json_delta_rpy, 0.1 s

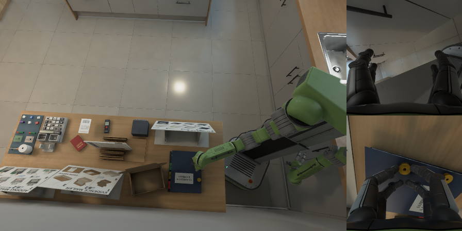R 370 -430 825, 0 0 -100, 69 72 1, 21, tips 18 -17 147, 18 20 147, -18 10 145, -18 -9 144. L -102 224 698, -81 13 -57, 57 -2 -82, 126, tips 19 74 147, 18 -74 146, -18 -74 147, -18 74 147. Base. Camera 596 -492 2199, -31 -19 -93, -52 85 0

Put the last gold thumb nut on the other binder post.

{"right": {"position": {"x": -4.3, "y": -1.4, "z": -0.1}, "rotation": {"roll": 0.2, "pitch": -0.1, "yaw": -12.6}, "grip": 0.04, "thumb": {"thumb_x": -0.2, "thumb_y": -1.6, "thumb_z": 1.0}, "index": {"index_x": 0.0, "index_y": 1.0, "index_z": 1.0}, "middle": {"middle_x": 0.0, "middle_y": 2.8, "middle_z": 1.3}, "ring": {"ring_x": 0.0, "ring_y": -2.7, "ring_z": 1.1}}}
